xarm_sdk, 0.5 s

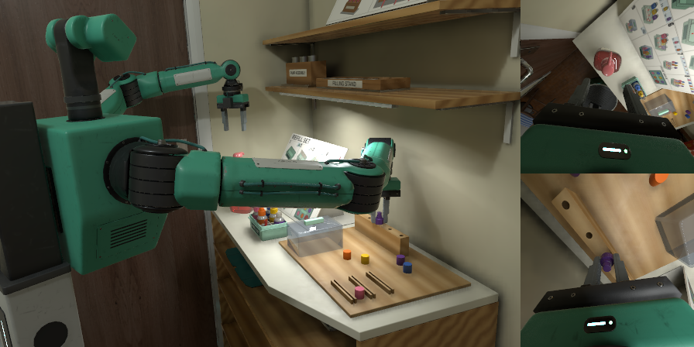R 748 -318 882, -1 0 -100, -65 76 0, 24. L 699 252 1129, 1 -1 -100, 33 -94 1, 64. Base. Camera -316 -936 1347, 67 70 -25, 71 -70 -6
right.set_servo_cartesian([747.6, -318.4, 882.2, 179.8, -0.3, -139.7])
right.set_gripper_position(183)
left.set_servo_cartesian([698.7, 252.0, 1128.6, 179.6, -0.2, 19.4])
left.set_gripper_position(494)
base.move(0.0, 0.0, 0.0)

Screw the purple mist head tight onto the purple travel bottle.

right.set_servo_cartesian([747.7, -318.7, 903.8, 179.9, -0.2, -139.7])
right.set_gripper_position(4)
left.set_servo_cartesian([698.7, 251.9, 1128.5, 179.6, -0.2, 19.4])
